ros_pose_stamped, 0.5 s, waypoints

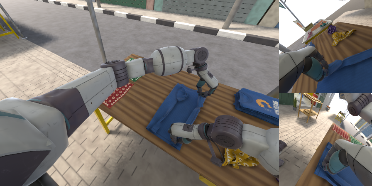R 457 -24 837, 0 0 -100, 6 100 0, 0, tips 16 48 153, 26 58 153, 6 65 155. L 795 -72 895, 1 -1 -100, 6 100 -1, 0, tips 23 -53 151, 31 -71 155, 6 -64 152. Base. Head 30 48. Camera 194 39 1417, 58 34 -74, 50 -87 0
right_pose: {position: {x: 0.4569, y: -0.0239, z: 0.8370}, orientation: {x: -0.028, y: -1.000, z: 0.001, w: 0.001}}
right_gripper: {position: 0.0000}
right_thumb: {thumb_x: 0.0164, thumb_y: 0.0482, thumb_z: 0.1530}
right_index: {index_x: 0.0263, index_y: 0.0583, index_z: 0.1530}
right_middle: {middle_x: 0.0061, middle_y: 0.0646, middle_z: 0.1552}
left_pose: {position: {x: 0.7945, y: -0.0717, z: 0.8952}, orientation: {x: 0.032, y: 0.999, z: -0.003, w: 0.007}}
left_gripper: {position: 0.0000}
left_thumb: {thumb_x: 0.0231, thumb_y: -0.0531, thumb_z: 0.1509}
left_index: {index_x: 0.0310, index_y: -0.0706, index_z: 0.1546}
left_middle: {middle_x: 0.0060, middle_y: -0.0639, middle_z: 0.1519}
base: {forward: 0.0000, left: 0.0000, turn_left: 0.000}
head: {pan: 0.524, tilt: 0.836}

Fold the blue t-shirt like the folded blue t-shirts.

right_pose: {position: {x: 0.4570, y: -0.0238, z: 0.8371}, orientation: {x: -0.028, y: -1.000, z: 0.001, w: 0.001}}
right_thumb: {thumb_x: 0.0243, thumb_y: 0.0772, thumb_z: 0.1414}
right_index: {index_x: 0.0287, index_y: 0.0443, index_z: 0.1469}
right_middle: {middle_x: 0.0068, middle_y: 0.0539, middle_z: 0.1497}
left_pose: {position: {x: 0.7984, y: -0.0047, z: 0.8547}, orientation: {x: 0.032, y: 0.999, z: 0.000, w: 0.004}}
left_thumb: {thumb_x: 0.0244, thumb_y: -0.0718, thumb_z: 0.1431}
left_index: {index_x: 0.0291, index_y: -0.0533, index_z: 0.1474}
left_middle: {middle_x: 0.0065, middle_y: -0.0615, middle_z: 0.1506}
base: {forward: 0.0000, left: -0.0001, turn_left: 0.000}
